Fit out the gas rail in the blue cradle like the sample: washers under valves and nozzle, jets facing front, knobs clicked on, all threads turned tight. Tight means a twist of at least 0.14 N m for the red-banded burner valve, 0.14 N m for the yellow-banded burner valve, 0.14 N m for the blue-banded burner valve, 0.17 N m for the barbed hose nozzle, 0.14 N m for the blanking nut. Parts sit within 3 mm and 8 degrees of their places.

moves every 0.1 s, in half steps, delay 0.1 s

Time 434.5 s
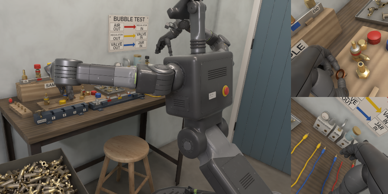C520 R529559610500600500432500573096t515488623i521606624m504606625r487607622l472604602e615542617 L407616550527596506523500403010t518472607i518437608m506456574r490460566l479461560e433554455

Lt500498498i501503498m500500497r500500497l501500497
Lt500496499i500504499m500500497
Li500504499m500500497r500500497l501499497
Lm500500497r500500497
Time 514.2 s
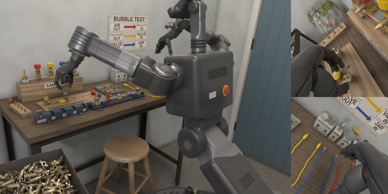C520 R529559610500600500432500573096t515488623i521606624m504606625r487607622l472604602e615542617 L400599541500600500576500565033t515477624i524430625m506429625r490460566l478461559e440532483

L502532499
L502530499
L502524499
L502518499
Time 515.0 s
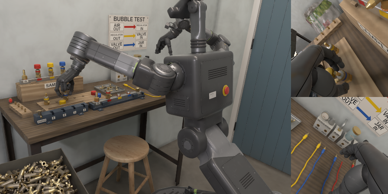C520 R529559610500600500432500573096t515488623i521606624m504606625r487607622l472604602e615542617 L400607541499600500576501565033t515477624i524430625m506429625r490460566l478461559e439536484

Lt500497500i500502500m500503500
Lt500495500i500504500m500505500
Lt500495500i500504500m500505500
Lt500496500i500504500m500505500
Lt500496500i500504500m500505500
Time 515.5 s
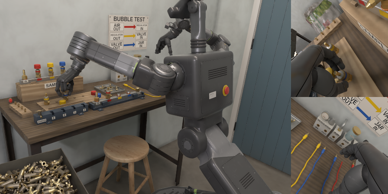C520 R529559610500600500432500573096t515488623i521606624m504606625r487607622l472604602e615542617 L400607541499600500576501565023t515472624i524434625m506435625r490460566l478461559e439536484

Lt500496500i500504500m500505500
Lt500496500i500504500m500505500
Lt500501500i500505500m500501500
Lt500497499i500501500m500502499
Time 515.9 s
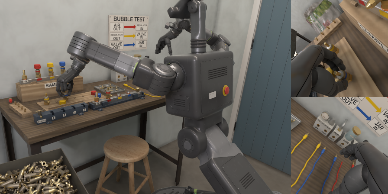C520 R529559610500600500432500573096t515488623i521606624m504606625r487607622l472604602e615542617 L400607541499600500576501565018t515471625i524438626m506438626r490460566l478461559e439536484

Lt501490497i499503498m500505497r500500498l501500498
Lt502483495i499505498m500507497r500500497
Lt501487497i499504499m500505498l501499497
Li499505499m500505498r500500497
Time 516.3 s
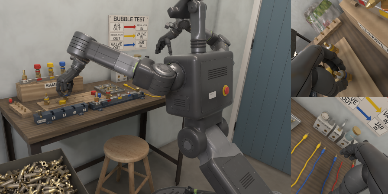C520 R529559610500600500432500573096t515488623i521606624m504606625r487607622l472604602e615542617 L400607541500600500576501565015t516469624i524438625m506439625r490460564l479461557e439536484

Li499506498m500506498r500500497l501500498
Lr500500497l500500498
Lt500488496r500500497l500500498
Ll500500498
L502494499t501487496m499507497r500499497l500499498
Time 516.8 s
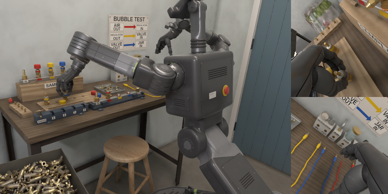C520 R529559610500600500432500573096t515488623i521606624m504606625r487607622l472604602e615542617 L400607541499600500576501565015t515469624i524438625m506439625r490460560l479460554e439536484

L503480500l500499498
L508462501t501486496i499506498r500499498l500499498e506480501
L529452506r500499498l500499498e510472500
L556450511t501485496i499507498e514466505
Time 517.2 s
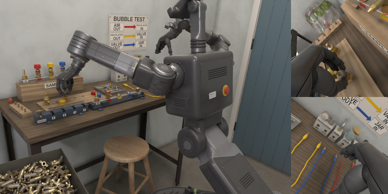C520 R529559610500600500432500573096t515488623i521606624m504606625r487607622l472604602e615542617 L401603541500600500576501565015t515469624i524438625m506439625r490459558l478459552e440533483

L584454520500498500500t501484495i498508498m500508497r500499499
L604464525r500498499
L618472532
L624478532500498500500e525476541
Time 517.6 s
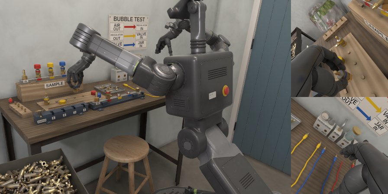C520 R529559610500600500432500573096t515488623i521606624m504606625r487607622l472604602e615542617 L419595546499600500576501565015t516469624i523438625m506439625r490457556l478458551e443527487

L628484532e530478550
L628488532500496497500e541470559
L630490530e551464562
L628492532e563458565
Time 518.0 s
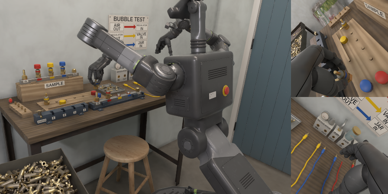C520 R529559610500600500432500573096t515488623i521606624m504606625r487607622l472604602e615542617 L445592552499600500574501567015t516469624i523438625m506439625r490457556l478458551e451520498

L621494529500498500500e565466564
L612496526e561476559
L590496520
L569496516500498497500
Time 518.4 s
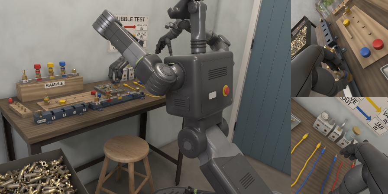C520 R530559610500600500432500573096t515488623i521606624m504606625r487607622l472604602e615542617 L469591559499600500574501567015t516469624i523438625m506439625r490457556l478458551e463515509

L557498513t500485495i499508497
L553498511
L535498507
hold
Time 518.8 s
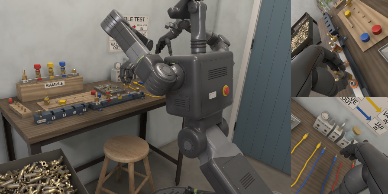C520 R529559610500600500432500573096t515488623i521606624m504606625r487607622l472604602e614542617 L481591562500600500573500568015t515469624i524438625m506439625r490457556l478458551e468515515

L500498497
hold
hold
L498504497500506500500
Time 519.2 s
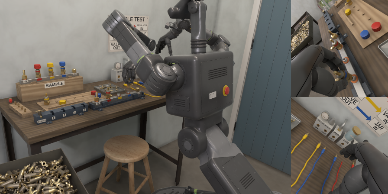C520 R529559610500600500432500573096t515488623i521606624m504606625r487607622l472604602e614542617 L481591562500600500573500568015t515469624i524438625m506439625r490457556l478458551e468515515

L494512495500512500500
L494516495500512500500
L496516495502510499500
L500516497
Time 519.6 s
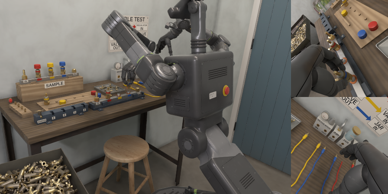C520 R530559610500600500432500573096t515488623i521606624m504606625r487607622l472604602e614542617 L480594561500600500578500563015t515469624i524438625m506439625r490457556l478458551e467517514

L500514497
L500510497501500502500
L500508497
L500508497
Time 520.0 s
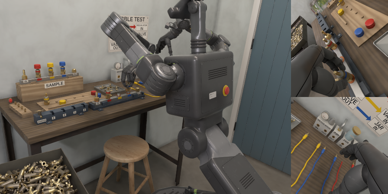C520 R530559610500600500432500573096t515488623i521606624m504606625r487607622l472604602e614542617 L481597561500600500579500562015t515469624i524438625m506439625r490457556l478458551e467518515

L499508498
L499504498
hold
hold
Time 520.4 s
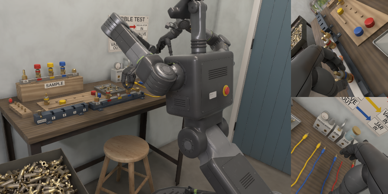C520 R530559610500600500432500573096t515488623i521606624m504606625r487607622l472604602e614542617 L481598561500600501579500562015t515469624i524439625m506440625r490457556l478458551e466519516

L499502498500510500500
L499502498500522500500
L499500498500540500500
L499500498500558500500e492484479
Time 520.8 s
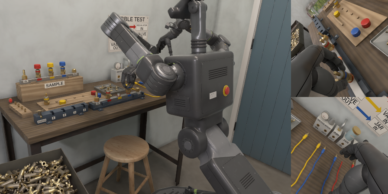C520 R530559610500600500432500573096t515488623i521606624m504606625r487607622l472604602e614542617 L481598561500600500587500550015t515469624i524439625m506440625r490457556l478458551e466518514

L498500497500584500500
L498500497500606500500
L499500498500618500500e454486432
L499500498502620499500
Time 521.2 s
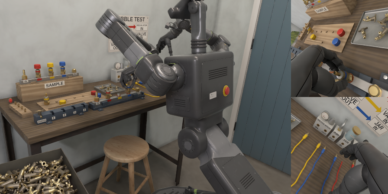C520 R530559610500600500432500573096t515488623i521606624m504606625r487607622l472604602e614542618 L481598561500600500599500485015t515470624i523439625m506440625r490457556l478458551e460514504

L499500498502622499500e438508407
L499500498500612500500t500487497i499505499m500505498
L500498497501572502500t500496499i500501500m500502500
L500498497501532502500t500501500i500499500m500499500
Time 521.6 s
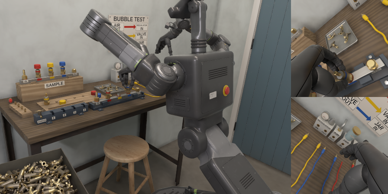C520 R529559610500600500431500573096t515488623i521606624m504606625r487607622l472604602e615542617 L480598561500600500564500423016t515470624i524438625m506440625r490457556l478458551e449517488

Li500499500m500498500
Lt499502500i500498500m500498500
Lt499502500i500498500m500497500
Lt500505500i500494500m500492500r500501501l500501501
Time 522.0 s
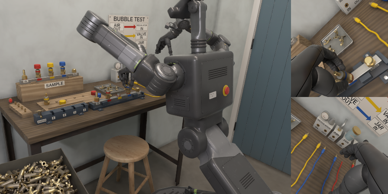C520 R530559610500600500432500573096t515488623i521606624m504606625r487607622l472604602e615542617 L481598561499600500561501421020t515472624i524436625m506438625r490457556l478458551e448517487

Lt500510500i500488500m500486500r500501502
Lr500502506l501502505
Lr500501504l501501504
Lr500503505l501502504
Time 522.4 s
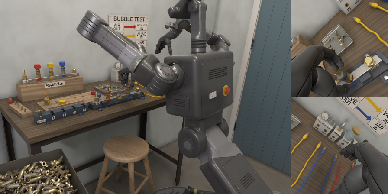C520 R530559610500600500432500573096t515488623i521606624m504606625r487607622l472604602e615542617 L481598561499600500561501421042t515481624i524425625m506424625r490459560l479460555e448517487

Lr500502503l501502503
L499500498t500502500i500498500m501499500r500501503
L497510502t500507500i500493500m501493500l500500502
L492518503t500509500i500491500m500491500r500500502
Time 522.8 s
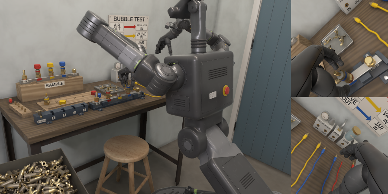C520 R530559610500600500432500573096t515488623i521606624m504606625r487607622l472604602e615542617 L480599562499600500562501421047t515484624i524422625m506422625r491461564l479462558e448518487

L480514500r500500502
L468504497l500499501e490506480
L455498503m500499500r500499501e488504474
L449498515e490508483
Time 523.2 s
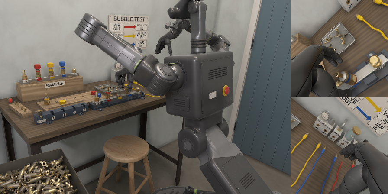C520 R530560610500600500432500573096t515488623i521606624m504606625r487607622l472604602e614542618 L474601562499600500561500421061t515491624i524415625m506415625r491460566l479461559e446520485

L458496534e495510504
L473498548e504508525
L501498554e512504543
L524498549e518502551
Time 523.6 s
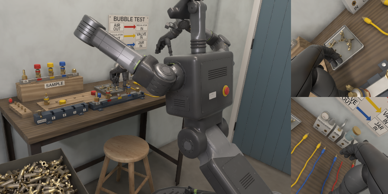C520 R529559610500600500432500573096t515488623i521606624m504606625r487607622l472604602e614542617 L468601571500600500561500421063t514493624i524415625m506415625r491460566l479461559e447521489

L544498529e522496546
L555500507t502498500
L551498482
L541498462t503500500
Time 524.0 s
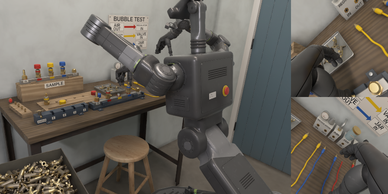C520 R530559610500600500432500573096t515488623i521606624m504606625r487607622l472604602e615542617 L478601574499600500561500421060t514490624i524415625m506415625r491460566l479461559e451520496

L518498447t502502500
L495500444
L471498451t500503500e481496452
L456500468t499503500
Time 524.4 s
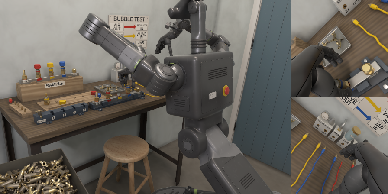C520 R530559610500600500432500573096t515488623i521606624m504606625r487607622l472604602e614542617 L479601564499600500562501421060t517491624i524415625m506415625r491460566l479461559e448519489

L447498492
L448500514t497501500
L462498536
L481498549
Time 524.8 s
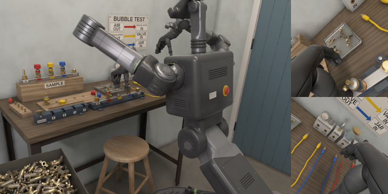C520 R529559610500600500432500573096t515488623i521606624m504606625r487607622l472604602e615542617 L469602566500600500562500421064t515494624i524415625m506415625r491460566l479461559e445521485

L509498553t499498500e519498548
L531498545t500497501
L548498524
L556498501t502497501
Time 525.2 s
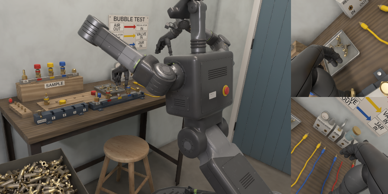C520 R530559610500600500432500573096t515488623i521606624m504606625r487607622l472604602e615542617 L473602575499600500561500421062t513492625i524415625m506415625r491460566l479461559e449521494

L551498475
L537498455t502500500e504486492
L512500446t502502499
L489500446
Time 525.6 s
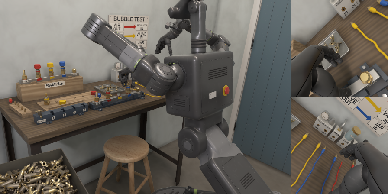C520 R530559610500600500432500573096t515488623i521606624m504606625r487607622l472604602e615542617 L481602569499600500561501421058t516489625i524415625m506415625r491460566l479461559e450519494

L465498456t500503499
L451498471t499503499
L446498498
L452500523t498501500e494504492
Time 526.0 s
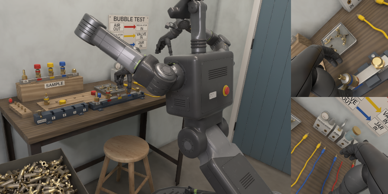C520 R529559610500600500431500573096t515488623i521606624m504606625r487607622l472604602e615542617 L472602563499600500562501421063t517493624i524415625m506415625r491460566l479461559e446521485

L469498543
L489498553500500500500t498498501
L515498551
L535498541t500496500
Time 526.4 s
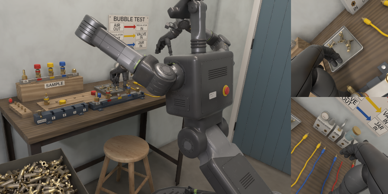C520 R529559610500600500432500573096t515488623i521606624m504606625r487607622l472604602e615542617 L469602573500600500562500421064t513494624i524415625m506415625r491460566l479461559e447521491

L552498516
L556498491t502498500e519490526
L546498468t503500500e510484503
L530498453e500488487
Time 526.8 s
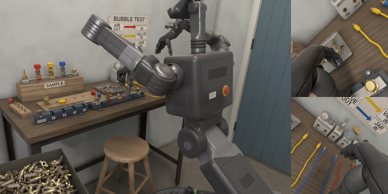C520 R530560610500600500432500573096t515488623i521606624m504606625r487607622l472604602e615542617 L479602573500600500561500421059t514489624i524415625m506415625r491460566l479461559e451520496

L507498445e486496468
L483500448t501503500e479500456
L460500460e477504450
L447498479t499503500e478508454
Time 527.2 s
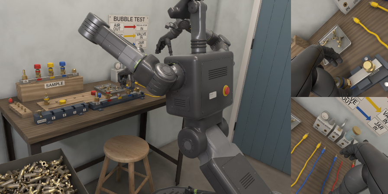C520 R530559610500600500432500573096t515488623i521606624m504606625r487607622l472604602e615542617 L477602564500600500562500421061t518491624i524415625m506415625r491460566l479461559e448519488

L446498505t498502500e485510474
L454498529t497501500e493510498
L476500545t497499500e504508525
L497498552t498498500e513502540
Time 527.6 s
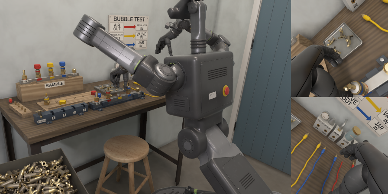C520 R529559610500600500432500573096t515488623i521606624m504606625r487607622l472604602e615542617 L468602568500600500562500421065t515495624i524415625m506415625r491460566l479461559e446521487

L523498548t499497501
L541498535t501497501
L552498509t502497501
L552498486t503498500
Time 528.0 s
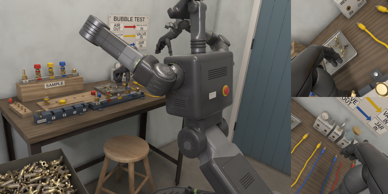C520 R530559610500600500432500573096t515488623i521606624m504606625r487607622l472604602e615542617 L475602575500600500562500421061t512491625i524415625m506415625r491460566l479461559e450521495

L540498463e507488500
L526498451t503501499e498490484
L507498455t502503499e493494478
L496498468e492498479
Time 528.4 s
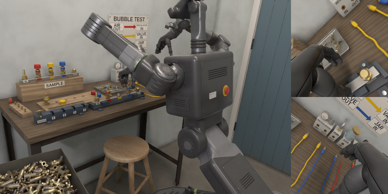C520 R530559610500600500432500573096t515488623i521606624m504606625r487607622l472604602e615542617 L481602568500600500562501421056t518486624i524415625m506415625r491460566l479461559e450519494

L490500477t498507500e494496482
L490500480t495509500e492500483
L488500481t492510500
L487500482t489511500
